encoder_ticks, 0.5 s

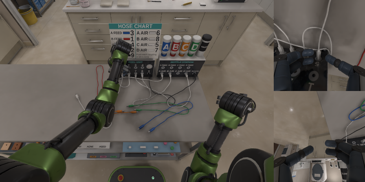R joints 26 -2 140 -36 -92 -103, 447 -459 993, 58 -22 -78, 28 96 -5, 27, tips 0 -22 129, 12 21 131, -12 21 131. L joints -14 42 69 -33 -107 -88, 706 102 912, 11 -17 -98, 7 98 -17, 27, tips 0 23 130, 12 -21 131, -12 -21 131. Torso joints 570. Base. Head 0 54. Camera 107 -1 1566, 58 0 -82, 0 -100 0
2340,2024,3642,1636,1003,881,27,0,-22,129,12,21,131,-12,21,131,1888,2525,2830,1675,826,1050,27,0,23,130,12,-21,131,-12,-21,131,570,0,0,2048,2047,2668

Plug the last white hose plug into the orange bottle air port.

2039,2043,3607,1513,874,938,27,0,-22,129,12,21,131,-12,22,131,1978,2346,3208,1602,759,963,26,0,22,130,12,-22,131,-12,-22,131,570,0,0,2048,2049,2668
